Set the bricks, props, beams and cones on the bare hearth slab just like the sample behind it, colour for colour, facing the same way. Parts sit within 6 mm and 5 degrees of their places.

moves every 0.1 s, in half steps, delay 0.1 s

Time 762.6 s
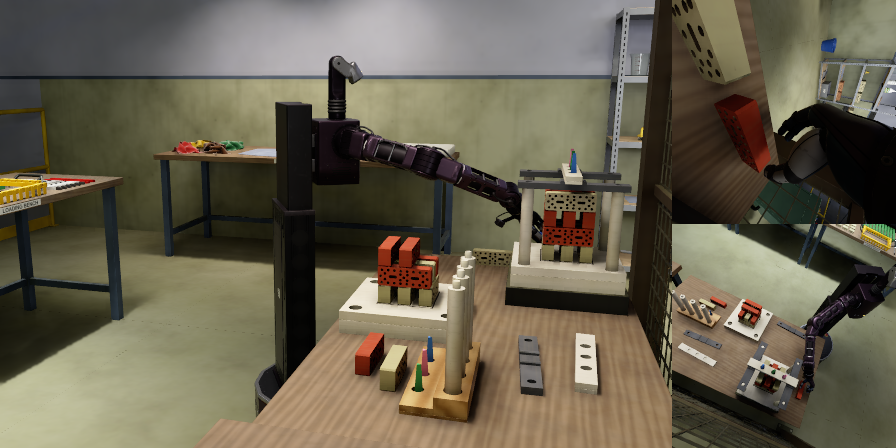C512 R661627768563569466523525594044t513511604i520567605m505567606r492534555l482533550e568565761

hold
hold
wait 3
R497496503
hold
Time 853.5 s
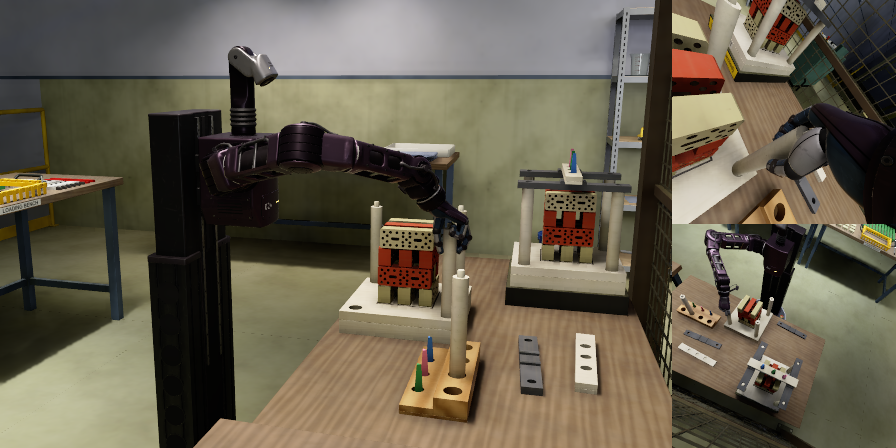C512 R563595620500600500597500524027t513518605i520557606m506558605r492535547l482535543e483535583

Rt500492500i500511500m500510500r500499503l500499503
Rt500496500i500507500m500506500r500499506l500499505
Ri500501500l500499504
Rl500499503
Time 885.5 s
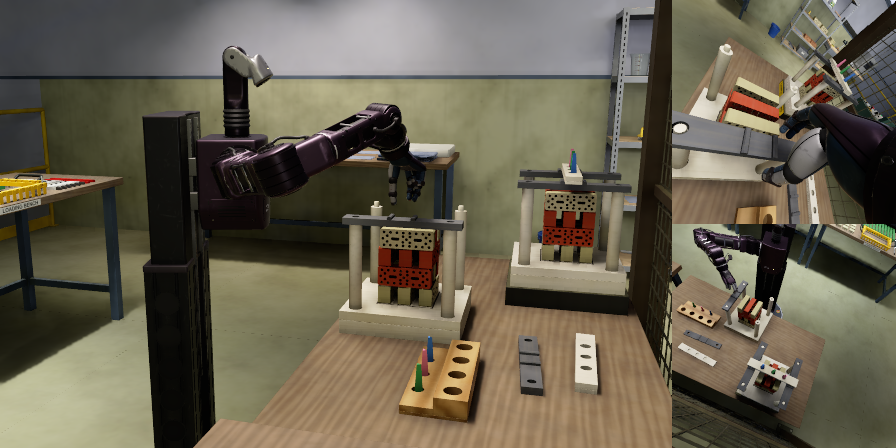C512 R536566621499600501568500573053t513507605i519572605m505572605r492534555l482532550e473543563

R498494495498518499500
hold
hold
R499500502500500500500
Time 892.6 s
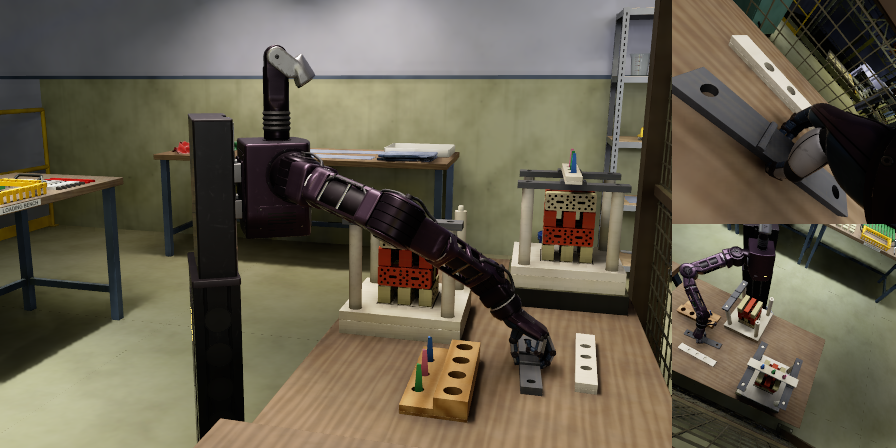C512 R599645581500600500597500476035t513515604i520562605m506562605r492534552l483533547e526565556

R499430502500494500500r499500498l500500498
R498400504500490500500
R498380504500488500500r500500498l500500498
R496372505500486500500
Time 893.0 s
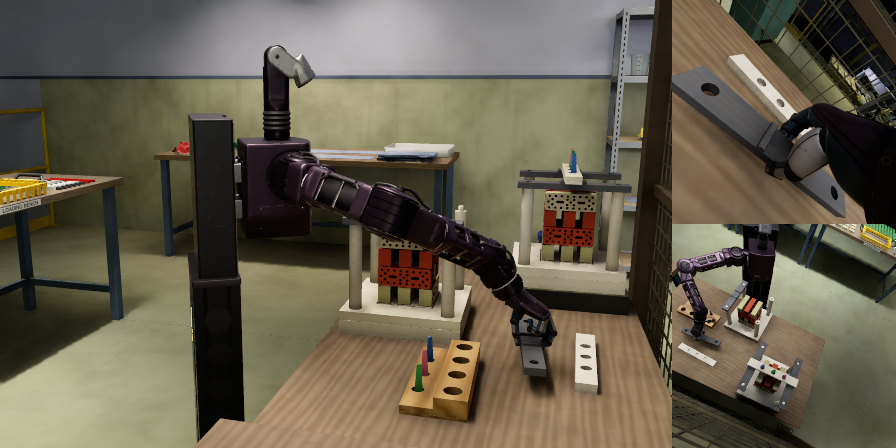C512 R599632581500600500598500481034t513515604i520562605m505562605r492534550l482533545e523562553

R494376515500482500500
R490382530500478500500r500501499l500501499
R486392555500474500500e493474497
R480404574500470500500e501474503
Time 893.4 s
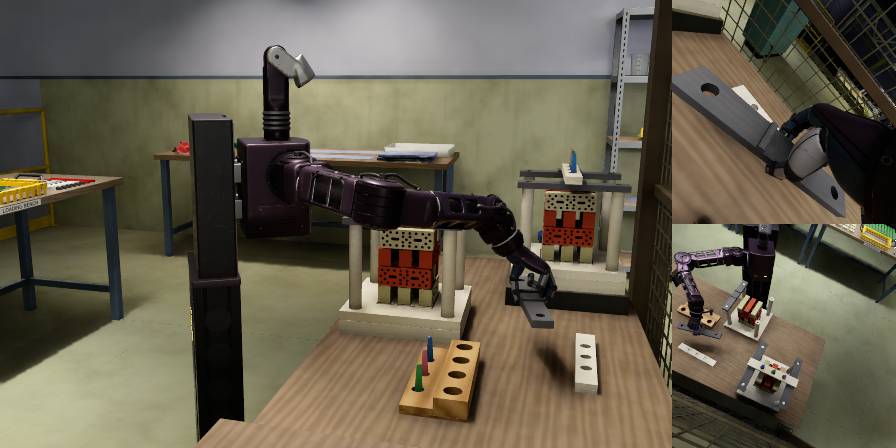C512 R598609584500600500600500493034t513515604i520562605m505562605r492534548l482534543e518556550

R475420591500466500500e513476510
R472436599500464500500r499501499l500501499e519482512
R470442602500464500500e525484517
R471442607500464500500e530476521
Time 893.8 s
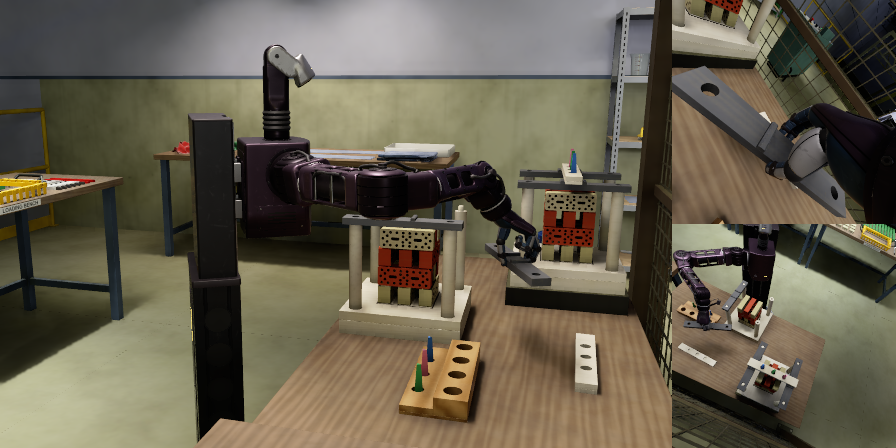C512 R593595601500600500599500516034t513515604i520562605m505562605r492535547l482535543e519552551

R471444607500464500500
R471444607500464500500
R469444606499464502500
R470444604500464500500
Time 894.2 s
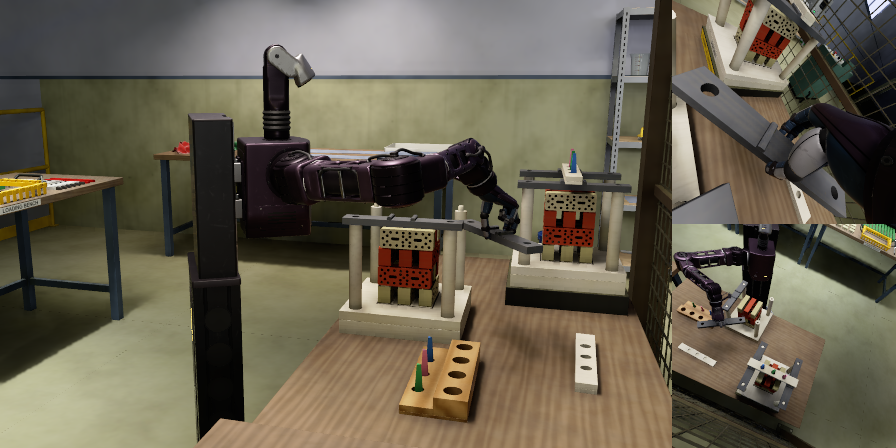C512 R588585621500600500592500539034t513515604i520562605m505562605r491535547l482535542e526547556

R469444606500464500500
R470446604502464501500
R467446605502464501500e539462553
R464448606500464500500
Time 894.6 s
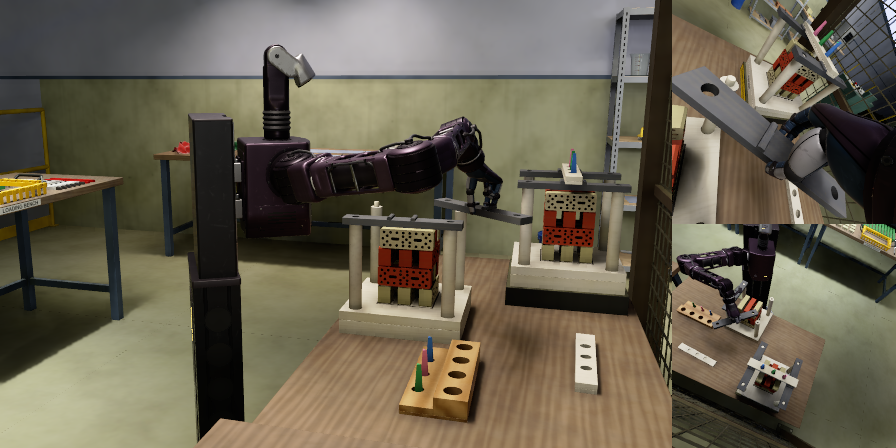C512 R583576639500600499582500557034t513515604i520562605m505562605r491535547l482535542e535542565

R459456604500464500500
R452464604500462500500
R444478598502460501500
R435494594501460498500
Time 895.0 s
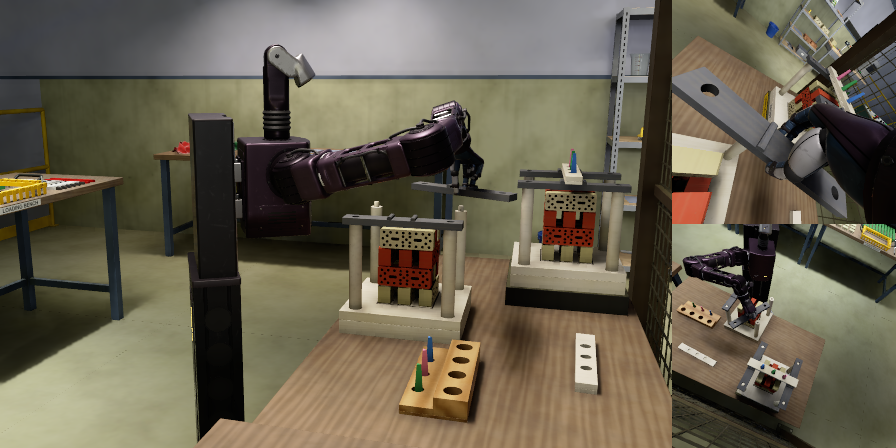C512 R574567661500600499563501578034t513515604i520562605m505562605r491535547l482535542e543535578

R427510587501460498500
R422522578500462500500e522500550
R429524566502466501500e517502542
R445520549502476501500e513502536
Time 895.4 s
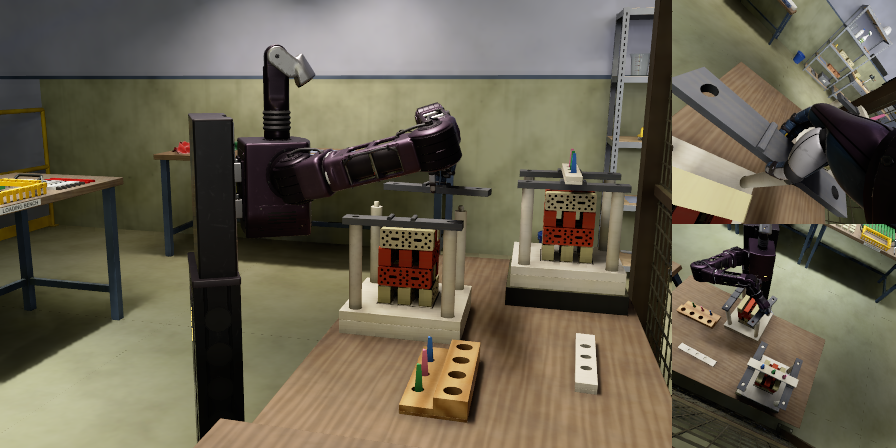C512 R561570677500600499540501592034t513515604i520562605m505562605r491535547l482535542e548535589

R461514531500482500500e510504524
R473508523500488500500e508502518
R480504516500492500500
hold
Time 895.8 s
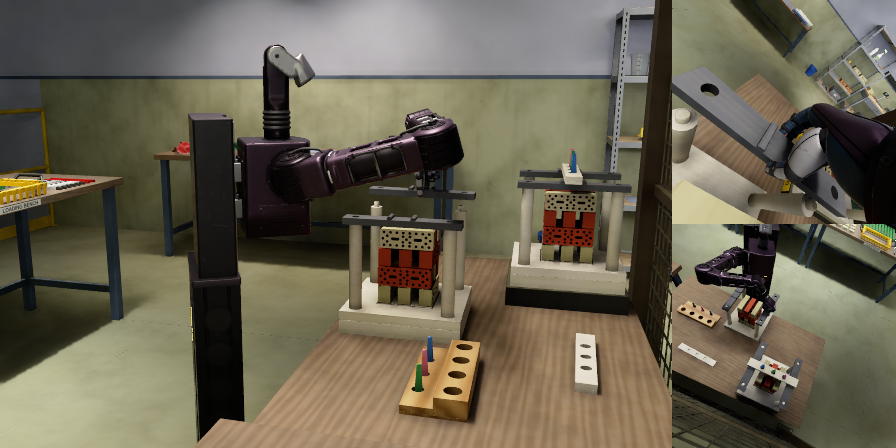C512 R554573684500600500529500596034t513515604i520562605m505562605r491535547l482535542e550535594

hold
hold
R497496501
hold
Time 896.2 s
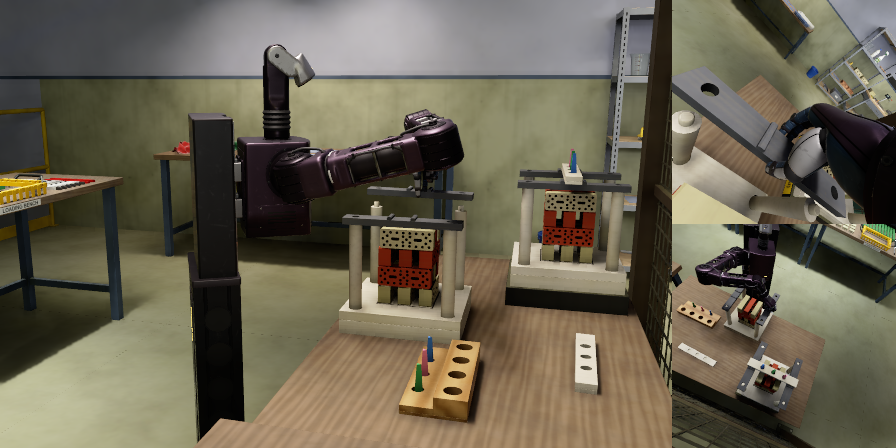C512 R553573684500600500528500596034t513515604i520562605m505562605r491535547l482535542e550535595

hold
hold
R494500493
R492506484
R488510476
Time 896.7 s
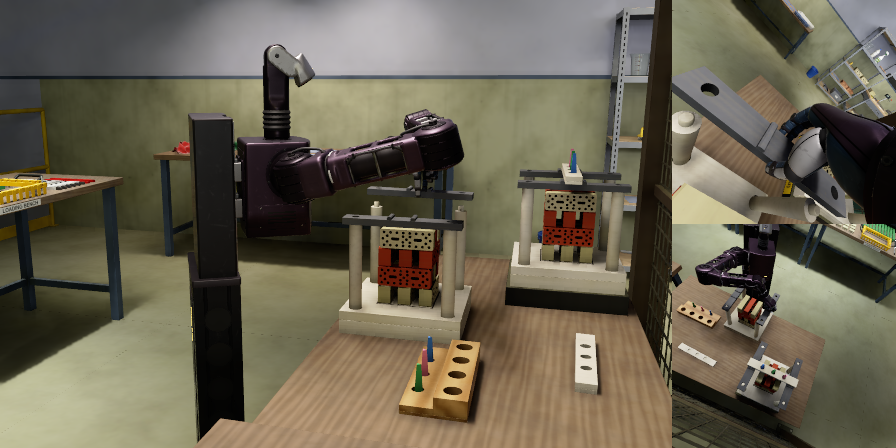C512 R553574684500600500528500596034t513515604i520562605m505562605r491535547l482535542e550535595

R488510476
R492510484
R493510491
R495510496
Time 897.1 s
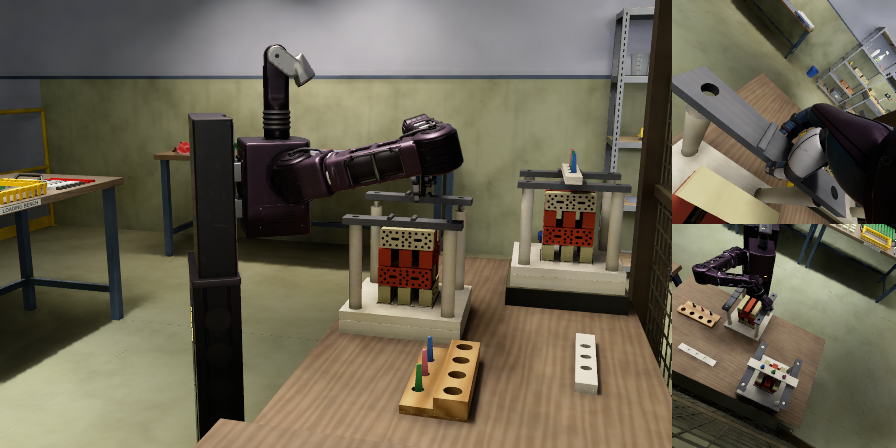C512 R551576679500600500529500596034t513515604i520562605m505562605r491535547l482535542e549537590

R496510500
R497506501
hold
hold
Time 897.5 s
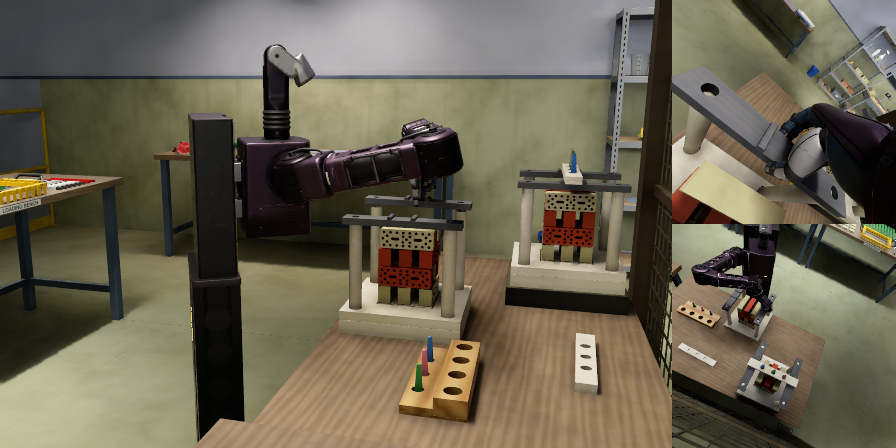C512 R551579679500600500528500596034t513515604i520562605m505562605r491535547l482535542e549539589

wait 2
R497502503
R497508503
R497508503i499485497r500501500
R497502501
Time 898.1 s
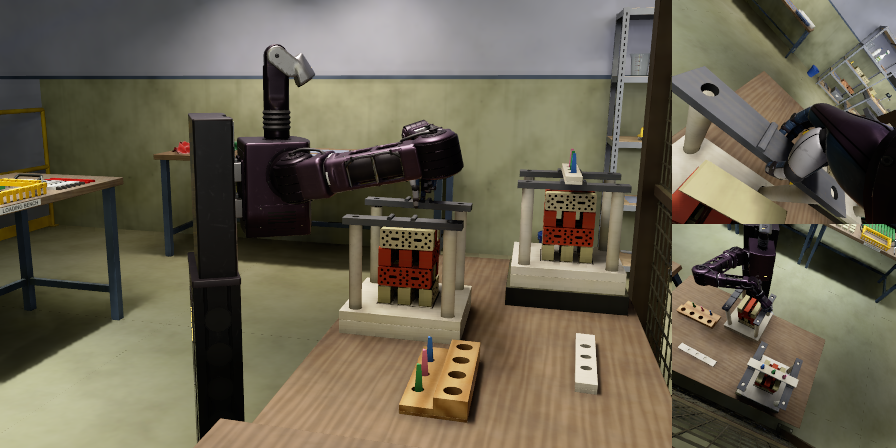C512 R551580679500600500528500596034t513515604i520562605m505562605r491535547l482535542e550539590

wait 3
R497500501t501521495i499489498m500490497
Rt500507499i500496499m500496499
Rt500499500i500501500m500501500
Rt500497500i500503500m500503500
Rt500496500i500505500m500505500
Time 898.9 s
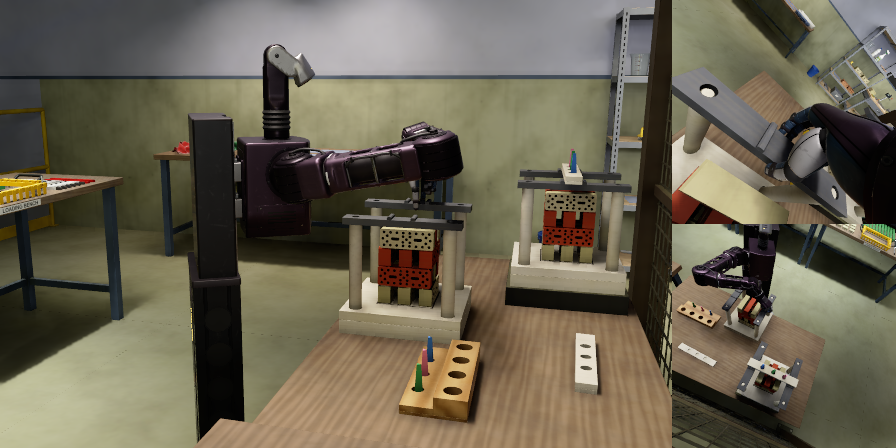C512 R551580679500600500529500596038t513513605i521563606m505563605r491536547l482535542e550540589

Rt500491500i500511500m500511500r500498502l501498502
Rt500494500i499508500m500507500r500497503l500498504
Rt500497500i499504500r500499505l500499503
R497496501t500501500l500500505
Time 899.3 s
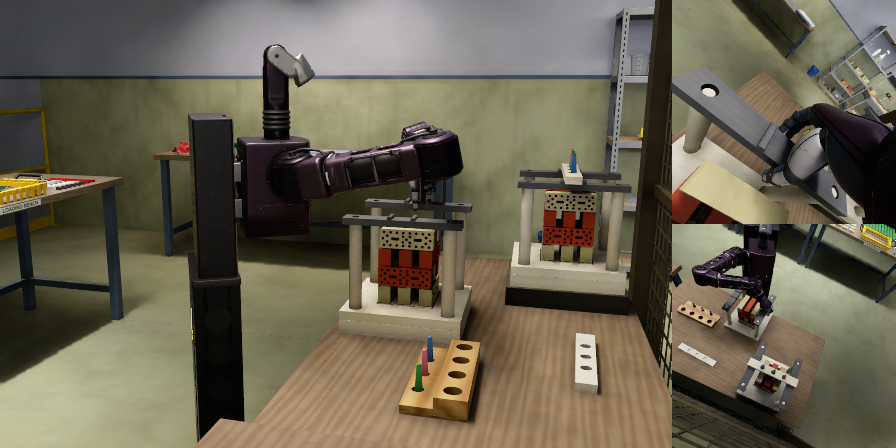C512 R551580679500600500528500596054t512506605i520573606m505572606r491534550l482533545e550540589

R497482503i500499500m500499500r500500503
R499462502r500499503l501500503
R504442500500502500500r500500502
R513436495500506500500r500500502
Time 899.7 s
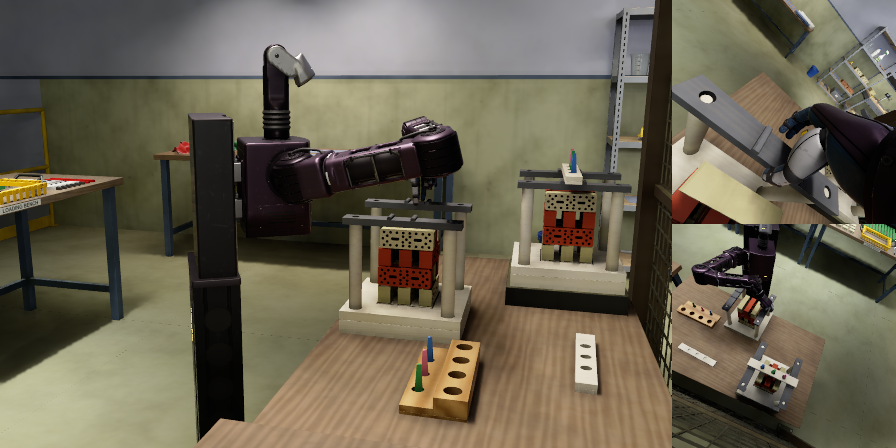C512 R551576679500600500529500596052t512507605i520572606m505572606r491533554l482533549e549538590

R542448476500518500500e484474480
R572470458500530500500
R590488444500538500500
R594500440500540500500
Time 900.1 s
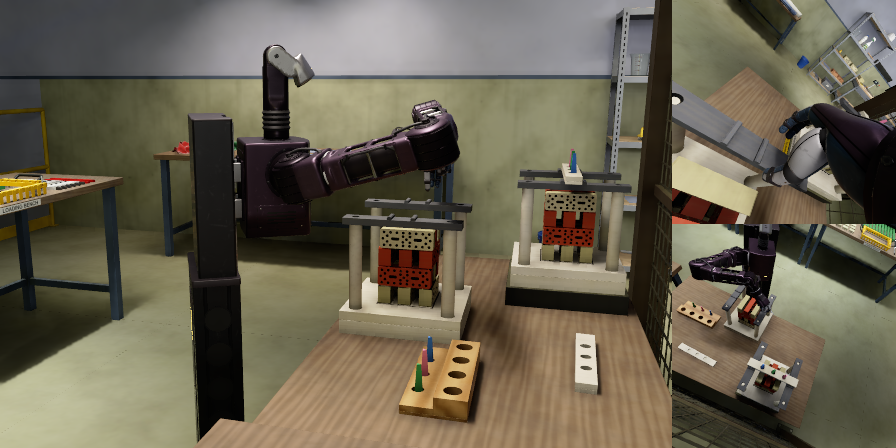C512 R561567673500600500542500591052t512507605i520572606m505572606r492534555l482533550e547534587

R589514437498540499500
R585526431498542499500
R575538425499542497500
R568548420501542498500e479522457
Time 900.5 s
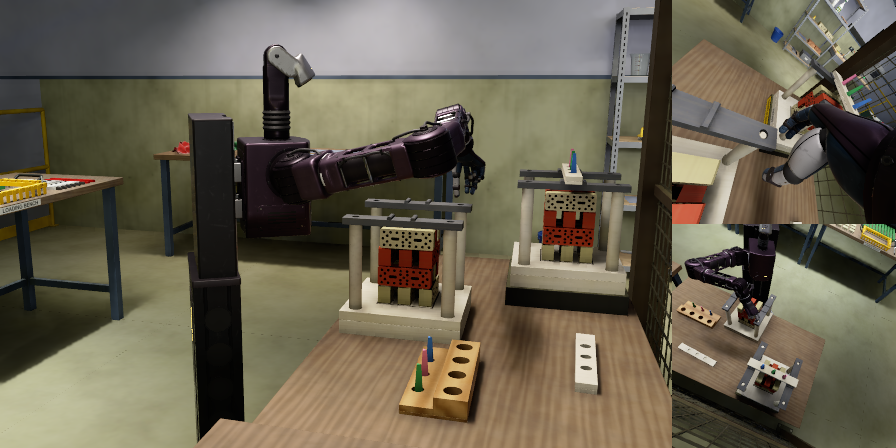C512 R577569662499600500562500579052t512507605i520572606m505572606r492534555l482533550e544537580

R562556418501540498500
R557560415498538499500
R552566416498538499500
R550566417498538499500
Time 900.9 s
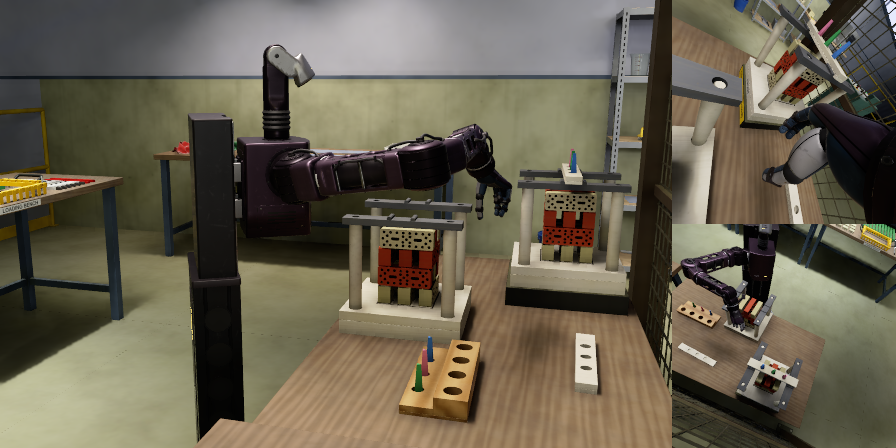C512 R591582644500600500582500557052t512507605i520572606m505572606r492534555l482533550e541542572

R548568416500538500500
R549566414500538500500
R549566414499538497500
R549566414498538499500e490520487
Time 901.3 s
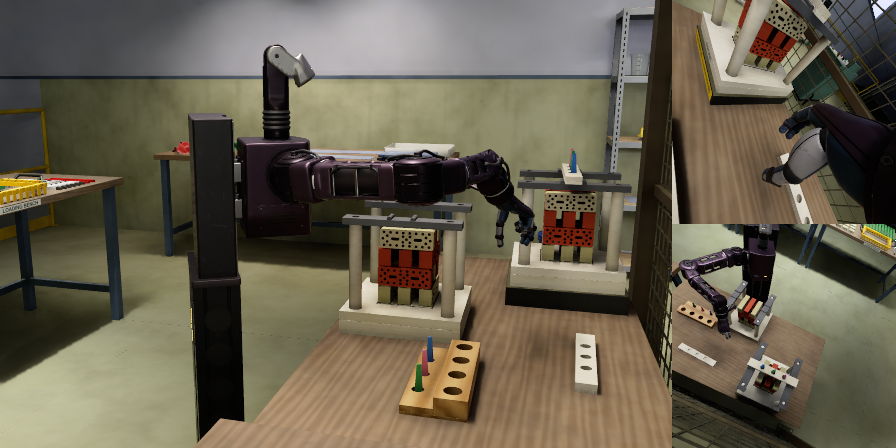C512 R601595627499600500594501534052t512507605i520572606m505572606r492534555l482533550e537549567

R548566416498536499500
R551566415501536498500
R549568414499538497500
R548566416498538499500
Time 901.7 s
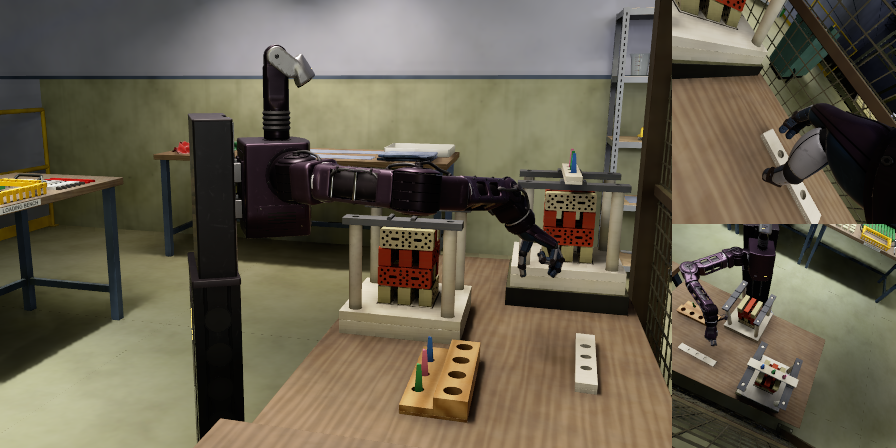C512 R611608610499600500600501510052t512507605i520572606m505572606r492534555l482533550e536553565

R548564416498538499500
R550564417500538500500
R548564420501536498500
R544560425499534497500e525528534
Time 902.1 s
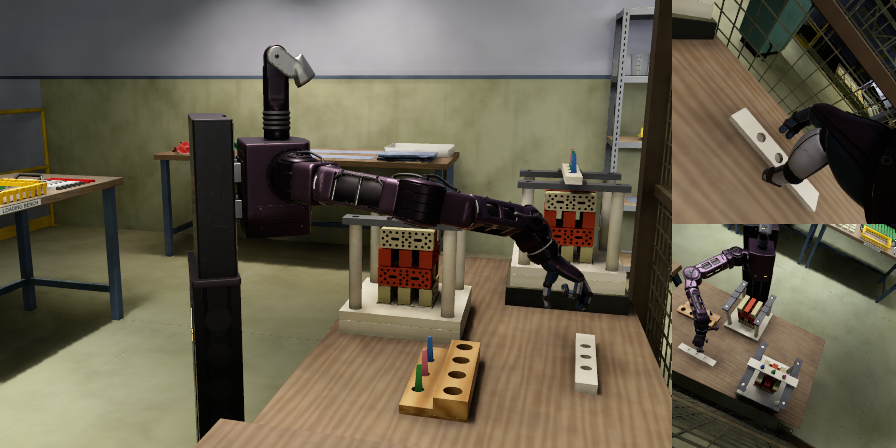C512 R621621593499600500599501484052t512507605i520572606m505572606r492534555l482533550e538559567

R536548439499528497500
R527532457499520497500
R513516479
R503506493498504499500
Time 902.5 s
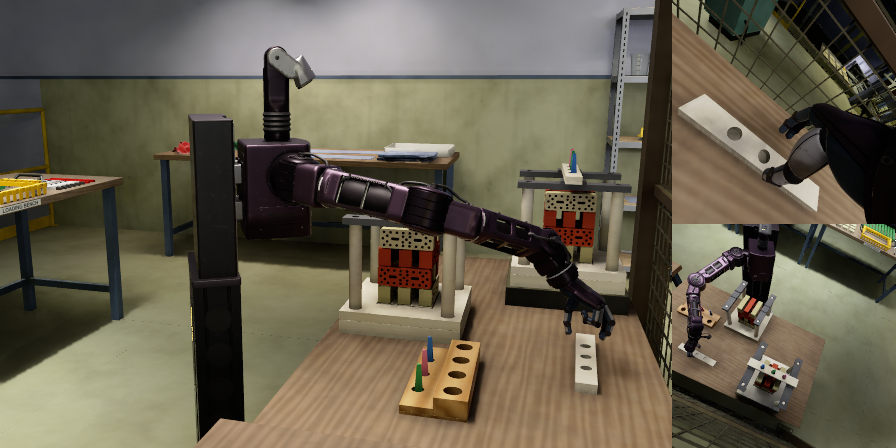C512 R628630582500600500595501468052t512507605i520572606m505572606r492534555l482533550e543564574

hold
hold
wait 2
R498496504
hold
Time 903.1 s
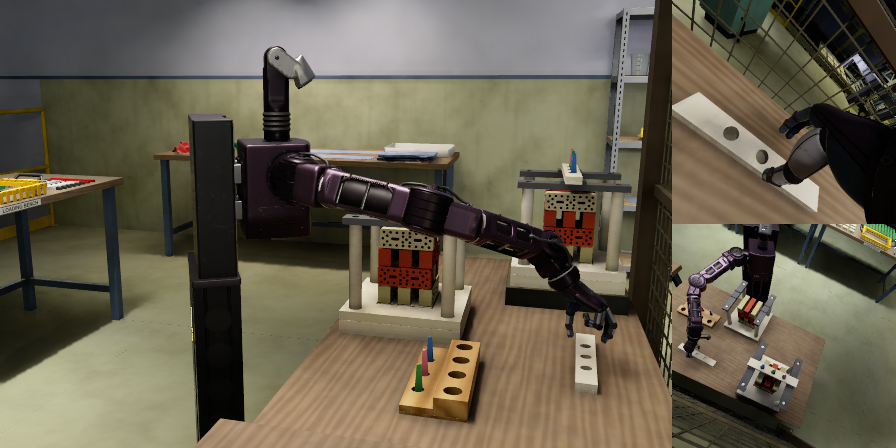C512 R628631581500600500594500467052t512507605i520572606m505572606r492534555l482533550e543565575

hold
hold
R499516502
R499536502
